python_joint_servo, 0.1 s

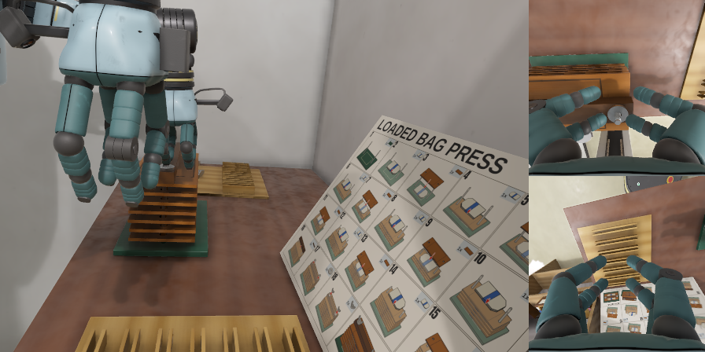R joints 92 73 -84 113 93 -97 -45, 429 -317 230, 0 0 -100, 9 100 0, 25, tips 19 -21 130, 19 21 131, -19 21 131, -19 -21 131. L joints 77 20 -83 100 -106 93 -10, 438 9 150, 8 0 -100, 3 -100 1, 35, tips 19 26 110, 19 -26 110, -19 -20 106, -19 19 105. Torso joints 739. Base. Camera 517 -639 333, 10 96 -27, 99 -7 10
right.servo_j([1.601, 1.270, -1.466, 1.973, 1.627, -1.690, -0.778])
right.gripper.move(0.025)
right.move_thumb(0.019, -0.021, 0.130)
right.move_index(0.019, 0.021, 0.131)
right.move_middle(-0.019, 0.021, 0.131)
right.move_ring(-0.019, -0.021, 0.131)
left.servo_j([1.351, 0.350, -1.451, 1.746, -1.848, 1.626, -0.167])
left.gripper.move(0.035)
left.move_thumb(0.019, 0.026, 0.110)
left.move_index(0.019, -0.026, 0.110)
left.move_middle(-0.019, -0.020, 0.106)
left.move_ring(-0.019, 0.019, 0.105)
torso.move(0.739)
base.move(0.000, 0.000, 0.000)

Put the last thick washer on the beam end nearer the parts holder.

right.gripper.move(0.026)
right.move_index(0.019, 0.020, 0.131)
left.servo_j([1.361, 0.340, -1.444, 1.704, -1.840, 1.626, -0.201])
left.move_middle(-0.019, -0.025, 0.110)
left.move_ring(-0.019, 0.025, 0.110)
